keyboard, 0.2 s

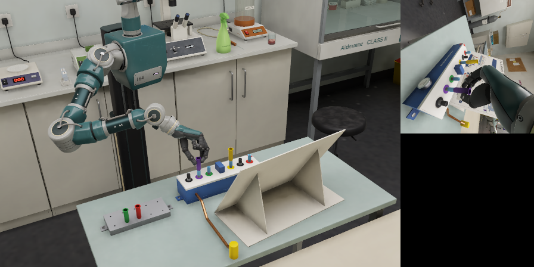R -38 829 1277, 27 81 -52, 91 -3 42, 11, tips 15 33 124, 24 59 125, 6 58 125, -10 43 57, -22 41 52. Base. Camera 968, -2 49 87, 100 4 0

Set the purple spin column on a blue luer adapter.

> r1 z2 thumb -1 -3 1 index 0 1 0 middle 0 3 0
